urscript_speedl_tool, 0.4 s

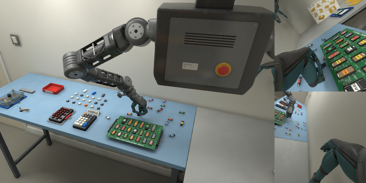R 693 496 941, 1 100 1, -60 0 80, 96, tips 15 -12 123, 21 106 124, 4 106 125, -13 107 122. L 23 758 975, -1 100 0, -96 -1 29, 4, tips 17 -33 106, 18 -60 108, 7 -44 67, -10 -41 59. Base. Camera 803, 1 52 85, 100 -1 0

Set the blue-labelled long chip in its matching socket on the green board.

speedl(in_tool([0.000, 0.000, 0.000, 0.00, 0.00, 0.00]), a=5) # right
rq_move(0) # right
set_thumb([0.000, 0.000, 0.000]) # right
set_index([0.000, 0.000, 0.000]) # right
set_middle([0.000, 0.000, 0.000]) # right
set_ring([0.000, 0.000, 0.000]) # right
speedl(in_tool([0.123, -0.194, 0.014, 0.00, -0.01, 0.09]), a=5) # left
rq_move(254) # left
set_thumb([0.000, 0.000, 0.000]) # left
set_index([0.000, 0.000, 0.000]) # left
set_middle([0.000, 0.000, 0.000]) # left
set_ring([0.000, 0.000, 0.000]) # left
set_base([0.000, 0.000, 0.000])
